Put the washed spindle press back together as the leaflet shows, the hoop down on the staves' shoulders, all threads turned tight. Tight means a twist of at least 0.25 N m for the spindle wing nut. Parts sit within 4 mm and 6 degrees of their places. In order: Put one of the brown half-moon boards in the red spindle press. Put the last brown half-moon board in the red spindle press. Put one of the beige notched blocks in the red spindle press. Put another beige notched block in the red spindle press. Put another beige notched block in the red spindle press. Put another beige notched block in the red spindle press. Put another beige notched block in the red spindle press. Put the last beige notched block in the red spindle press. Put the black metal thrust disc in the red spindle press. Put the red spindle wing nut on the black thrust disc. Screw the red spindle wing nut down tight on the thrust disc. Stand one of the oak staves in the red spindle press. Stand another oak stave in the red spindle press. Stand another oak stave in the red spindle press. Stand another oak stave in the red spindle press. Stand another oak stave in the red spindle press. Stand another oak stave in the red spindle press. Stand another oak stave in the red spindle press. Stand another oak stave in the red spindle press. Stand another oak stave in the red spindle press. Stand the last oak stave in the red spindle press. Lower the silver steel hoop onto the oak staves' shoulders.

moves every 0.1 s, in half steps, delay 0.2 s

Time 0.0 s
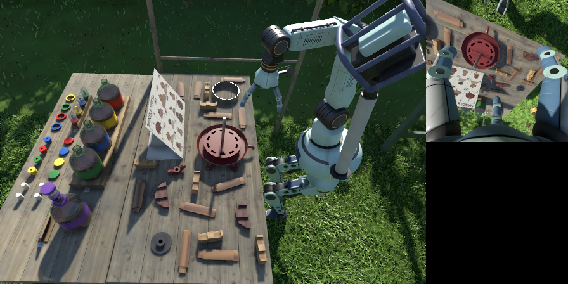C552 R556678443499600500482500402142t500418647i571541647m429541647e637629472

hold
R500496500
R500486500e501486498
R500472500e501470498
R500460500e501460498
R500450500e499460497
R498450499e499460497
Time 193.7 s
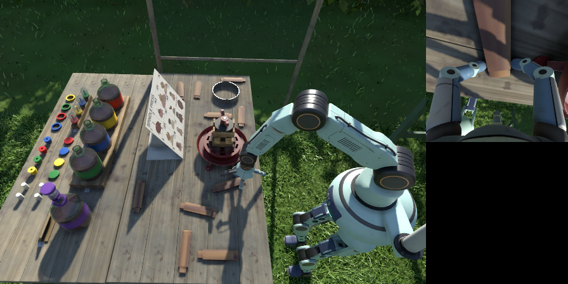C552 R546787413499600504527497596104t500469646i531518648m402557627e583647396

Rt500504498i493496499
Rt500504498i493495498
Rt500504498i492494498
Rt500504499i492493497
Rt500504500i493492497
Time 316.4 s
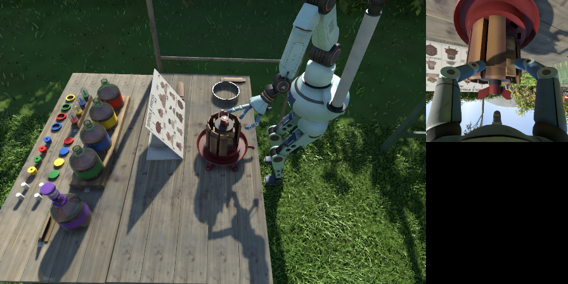C552 R544734467437575480493469405109t500469646i536523647m402557627e608610510

R519432556518508486500
R514446567517510484500
R507464577513510482500
R496492587508510484500
R486518593505510485500
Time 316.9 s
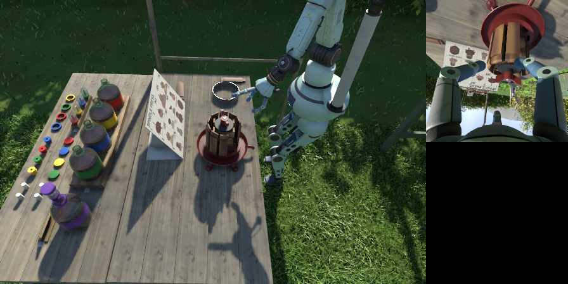C552 R551717481444583494484482403109t500469646i537522647m402557627e623600526

R479536599503510484500
R476542600503510486500
R476544600502510487500
R475544601501510485500
R474544599501510485500
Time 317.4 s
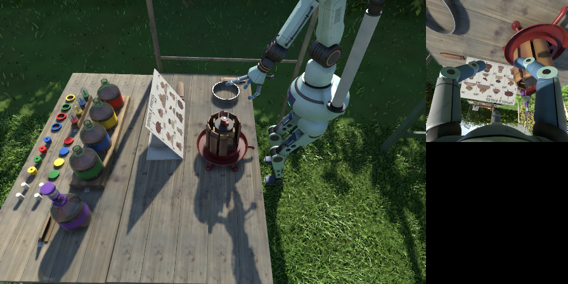C552 R547723506457590501474489404109t500469646i537522647m402557627e623599533

R474544601502510487500
R476544600503510488500
R476544600504510487500
R474544599503510486500
R474544599503510486500
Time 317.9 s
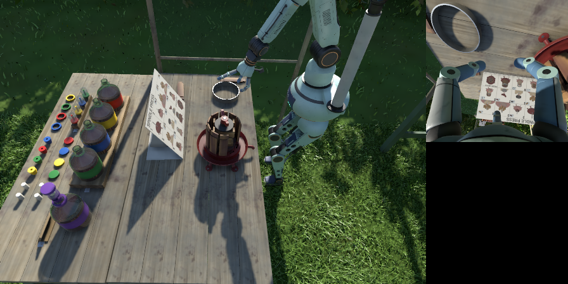C552 R541735534469595505464493407109t500469646i537522647m402557627e609604537

R476544600504510487500
R476544600504510487500
R474546601503510488500
R474546601503510488500
R475546601504510487500
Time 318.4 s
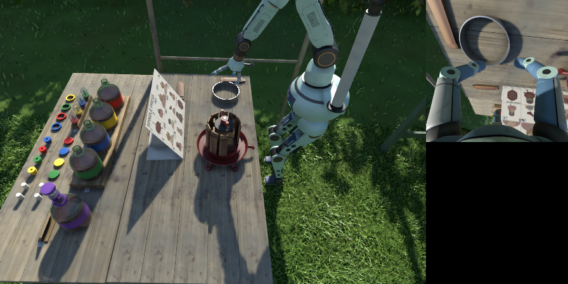C552 R535748562484598509454501411109t500469646i537522647m402557627e592614548

R476546600504510487500
R475546597506510487500
R475546597505510489500
R479552590500510491500
R487558578494508495500
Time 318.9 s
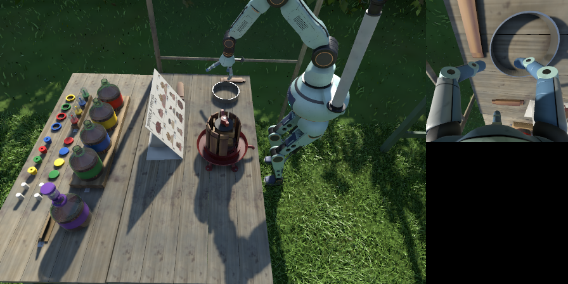C552 R528761590497599513447509416109t500469646i537522647m402557627e579630562

R495560556487506500500
R503558535482504505500
R506548519484502506500
R506532505486500506500
R504518500
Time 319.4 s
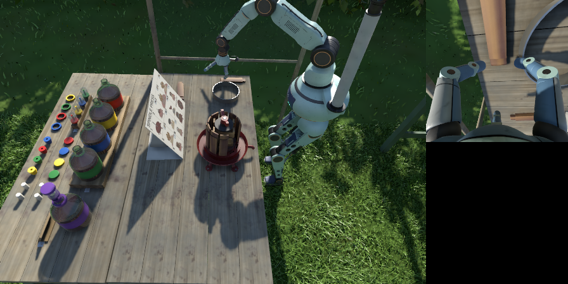C552 R526776608502600503441504419109t500469646i537522647m402557627e572648577

hold
hold
hold
hold
R498504499
R498512499
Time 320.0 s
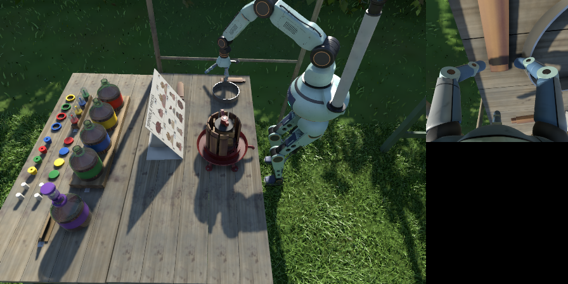C552 R526781609499600497441497419109t500469646i537522647m402557627e572651581

R498520499
R498524499
R500520500i502501499
R501520498i503503499
R499510497i504505499
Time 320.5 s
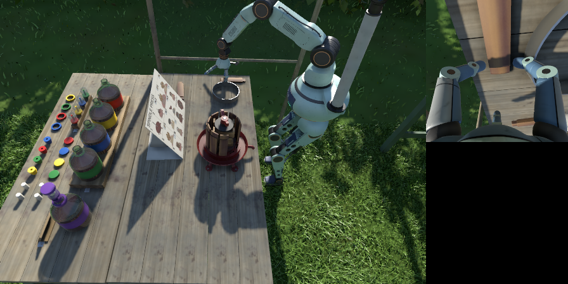C552 R526784609499600497442497419108t500469646i536520647m402557627e571654581

Ri504506499
Rt500503499
Rt500504498i501502500
Rt500504498i499499501
Ri497496502
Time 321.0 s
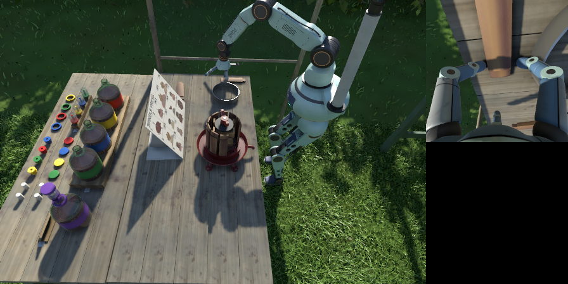C552 R526787609499600497441497419111t500470646i540525646m402557627e571655581

Rt500499501i498495502
Rt500498501i498497501
Rt500498501i492495499
Rt500498501i493497500
hold
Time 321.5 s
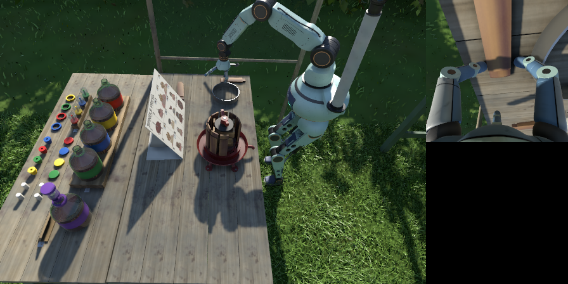C552 R526787609499600497441497419107t500471645i537521648m402557627e571656581

Rt500499500
hold
Rt500500499i498499500
Rt500499500
Rt500499501i498499500
hold
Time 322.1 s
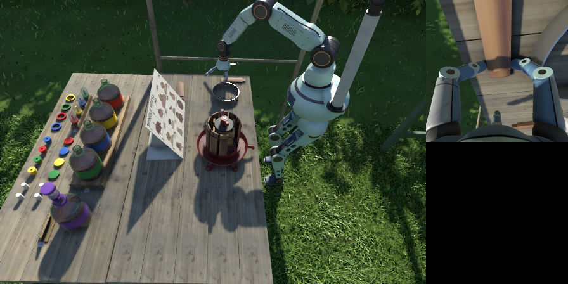C552 R526787609499600497441497419103t500470645i531518648m402557627e571655581

Rt500499501
Rt500500501i499499500
Rt500501500
Rt500502499
Rt500502498
R500500500i499500500
R500498500
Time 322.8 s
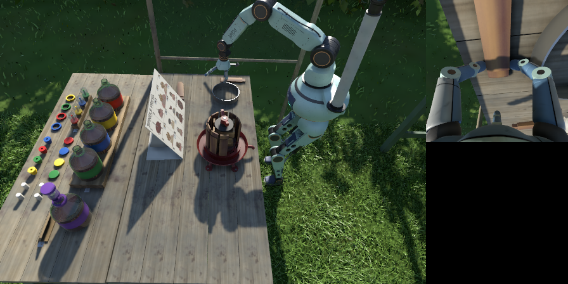C552 R526787609499600497441497419102t500470646i529517648m402557627e571655581

Rt500500499
Rt500499500i498499500
Rt500499501i496498500
Rt500499503
Ri493495499
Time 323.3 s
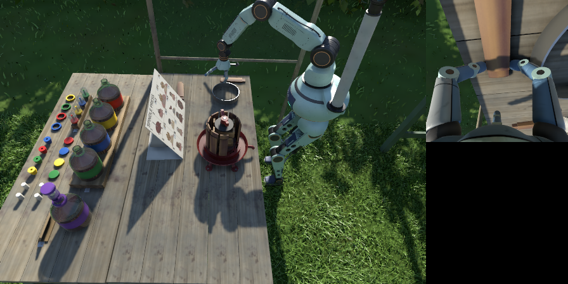C552 R526786609499600497441497419101t500470645i528517648m402557627e571655581

Rt500500502i493494498
Rt500501500
Rt500503498
Rt500502498
Rt500501498
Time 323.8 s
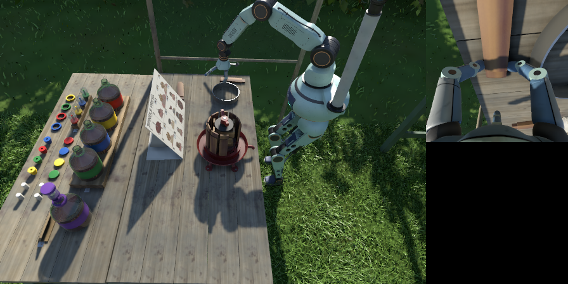C552 R526786609499600497441497419099t500468648i524515647m402557627e571655581

Rt500502498
hold
hold
hold
hold
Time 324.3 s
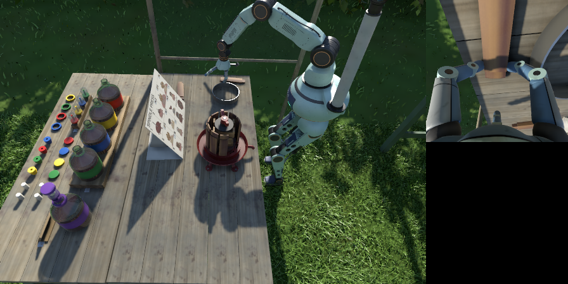C552 R526786609499600497441497419099t500467646i523514647m402557627e571655581

R500498500
R500492500499500497500
R499482502499500493500
R497468501498500486500
R496454500496500476500
R496440500497498470500
R497434501498498472500
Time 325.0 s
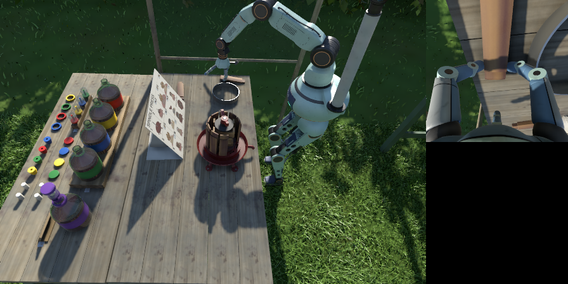C552 R526782609505600496441500419099t500467646i523514647m402557627e571654581

R500432500499500493500
R503432499502502514500
R505430498504502538500
R507432499503500553500
R507438499503502548500
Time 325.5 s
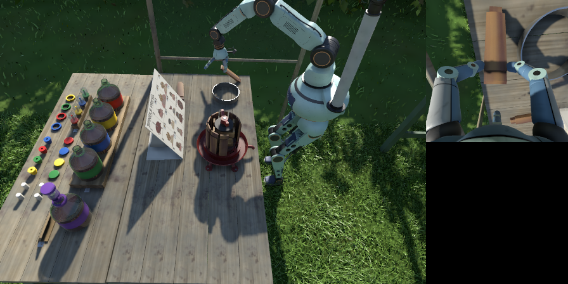C552 R526765609516599495442505419099t500467646i523514647m402557627e573647578

R506448501504502538500
R504464502502502523500
R504476502502500510500
R500488500501500503500
hold
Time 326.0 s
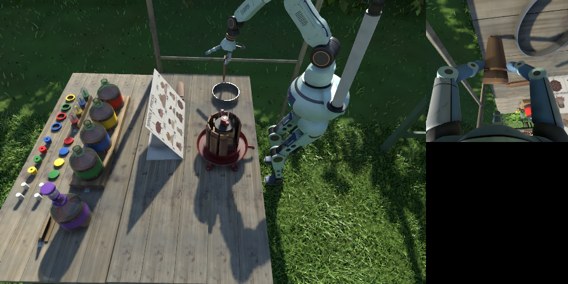C552 R526750609478597499442486420099t500467646i523514647m402557627e588625574

hold
hold
R507490495
R516478485
R528460474501502498500
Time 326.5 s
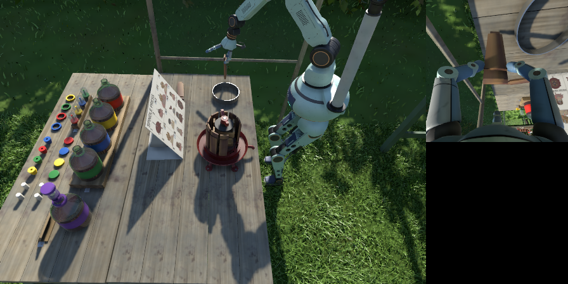C552 R526748609476597499443486419099t500467646i523514647m402557627e589624574

R541446462501504498500
R547438445501504498500
R546442429501504498500
R536456413501504498500
R526470401
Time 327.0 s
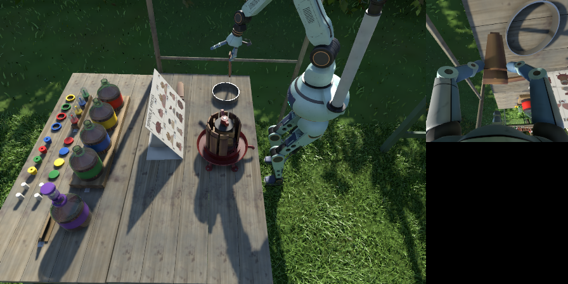C552 R535737600477597501441486421099t500467646i523514647m402557627e599613565

R518482393500502500500
R515490387499502502500
R513492386499502502500
R511492385501502503500
R510494387501502503500
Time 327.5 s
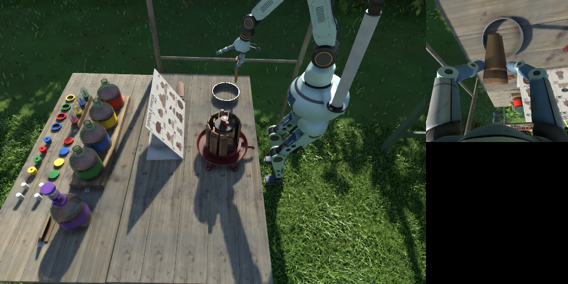C552 R542729573476597503438487422099t500467646i523514647m402557627e611604550

R511494385498502504500
R511492385498502504500
R513492386
R512494384499502502500
R511494385498502504500
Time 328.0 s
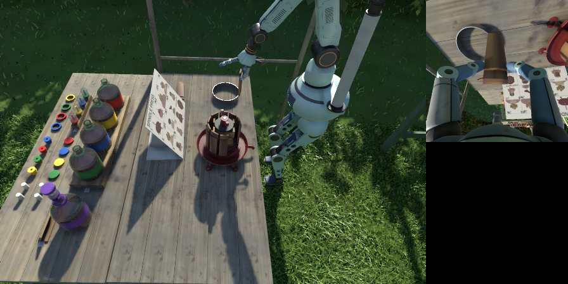C552 R545727541473596504437486423099t500467646i523514647m402557627e618601540

R512494384498502504500
R512494384499502502500
R511494385499502502500
R510496387499502502500
R511496385501502503500
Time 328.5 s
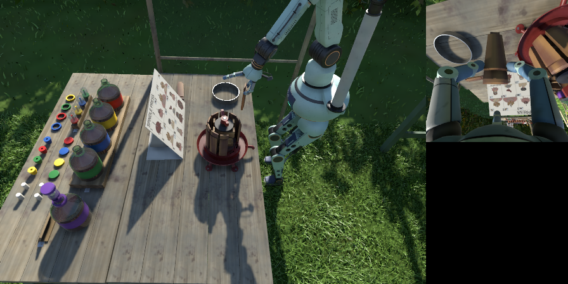C552 R548725509470595505436484424099t500467646i523514647m402557627e618601532

R512494384500502504500
R511492385498502504500
R510494387499502502500
R506500392500504504500
R496506398500504509500
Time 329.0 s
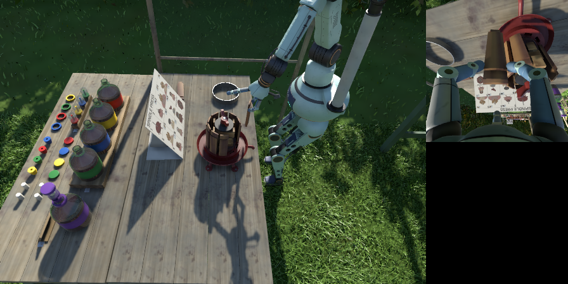C552 R551723478468594507435483426099t500467646i523514647m402557627e615604519

R483516416502504514500
R472524440504504515500
R464530465502502514500
R462532486501502512500
R471524499
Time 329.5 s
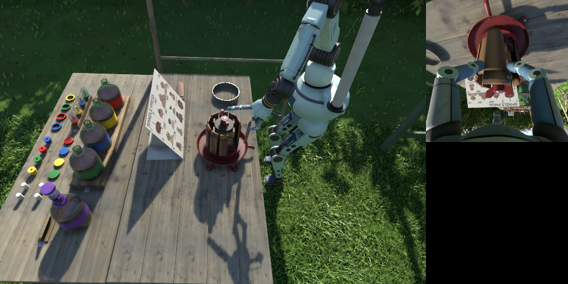C552 R549726453460591510434479428099t500467646i523514647m402557627e610613502

R483514503
R492506503
R499502502499500502500
hold
hold
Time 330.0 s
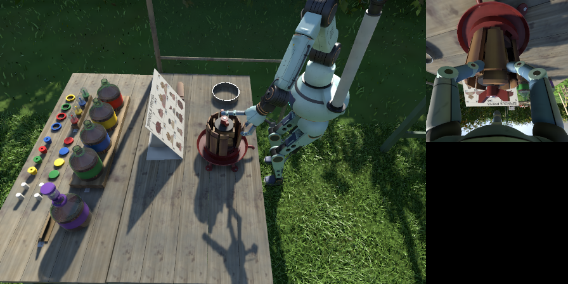C552 R542732452455589511434476429099t500467646i523514647m402557627e606617497

hold
hold
hold
R499500502
R496502503
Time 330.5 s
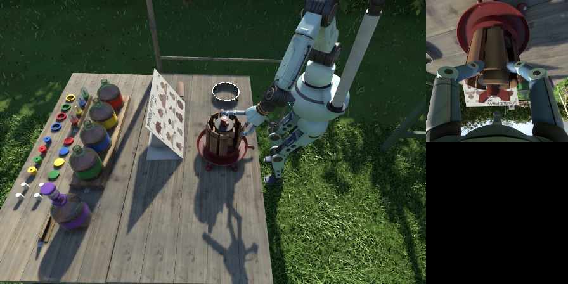C552 R542732452455588511434475429099t500467646i523514647m402557627e606617497

R496502505
R496502505
hold
hold
hold
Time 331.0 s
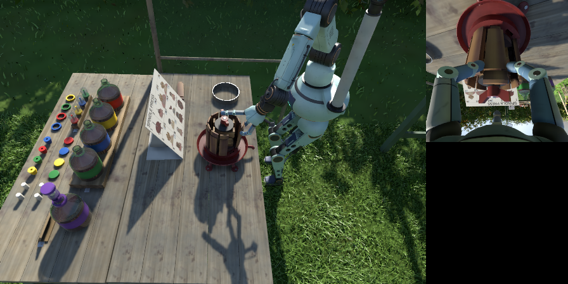C552 R541732452455588511434475429099t500467646i523514647m402557627e606617497

hold
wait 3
R500500500500498500500
R497500501
R497502501
R500506500
